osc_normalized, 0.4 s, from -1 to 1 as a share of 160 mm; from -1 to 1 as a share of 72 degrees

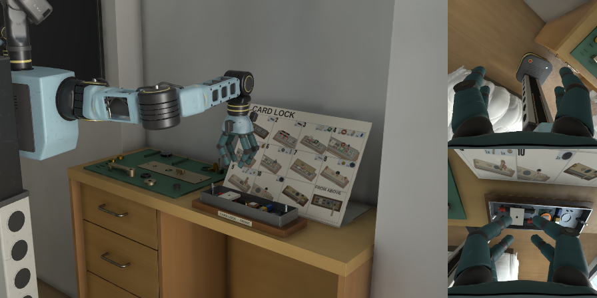R 291 -559 152, 0 0 -100, -15 -99 0, 30, tips 19 -23 131, 19 23 131, -19 23 131, -19 -23 131. L 299 300 257, 0 0 -100, 39 -92 0, 112, tips 19 66 131, 19 -66 131, -19 -66 131, -19 66 131. Base. Camera -1067 -1218 613, 85 44 -27, 46 -89 0

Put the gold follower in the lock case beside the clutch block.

[0.260, 0.320, -0.041, -0.003, -0.031, 0.153, 0.52, 0.000, 0.013, 0.000, 0.000, -0.009, 0.001, 0.000, -0.007, 0.000, 0.000, 0.013, 0.000, -0.001, 0.002, 0.000, 0.000, 0.000, 0.000, -1.00, 0.000, 0.000, 0.000, 0.000, 0.000, 0.000, 0.000, 0.000, 0.000, 0.000, 0.000, 0.000, 0.000, 0.000, 0.000]
